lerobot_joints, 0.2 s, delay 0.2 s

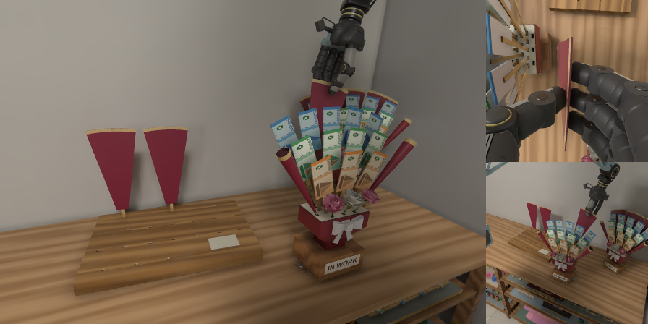R joints 41 56 15 72 0 65 -20, 747 -366 449, -5 28 -96, 98 -18 -10, 0, tips 0 -11 175, 30 8 178, 0 8 178, -30 9 177. Torso joints 822. Base. Camera 188 232 490, 82 -47 -33, -49 -87 3
{"j1.pos": 40.7, "j2.pos": 55.8, "j3.pos": 15.0, "j4.pos": 71.6, "j5.pos": 0.2, "j6.pos": 64.6, "j7.pos": -19.9, "grip.pos": 0, "thumb_x.pos": 0.0, "thumb_y.pos": -11.0, "thumb_z.pos": 175.2, "index_x.pos": 30.3, "index_y.pos": 8.5, "index_z.pos": 177.6, "middle_x.pos": 0.0, "middle_y.pos": 8.3, "middle_z.pos": 177.8, "ring_x.pos": -30.3, "ring_y.pos": 8.6, "ring_z.pos": 177.1, "t1.pos": 821.7, "forward.pos": 0.0, "left.pos": 0.0, "turn_left.pos": 0.0}

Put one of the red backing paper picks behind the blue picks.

{"j1.pos": 46.8, "j2.pos": 58.3, "j3.pos": 15.9, "j4.pos": 67.2, "j5.pos": 0.1, "j6.pos": 72.9, "j7.pos": -25.6, "grip.pos": 0, "thumb_x.pos": 0.0, "thumb_y.pos": 2.4, "thumb_z.pos": 168.5, "index_x.pos": 30.3, "index_y.pos": 2.6, "index_z.pos": 175.3, "middle_x.pos": 0.0, "middle_y.pos": -0.5, "middle_z.pos": 174.0, "ring_x.pos": -30.3, "ring_y.pos": 2.6, "ring_z.pos": 174.5, "t1.pos": 822.1, "forward.pos": 0.0, "left.pos": 0.0, "turn_left.pos": 0.0}
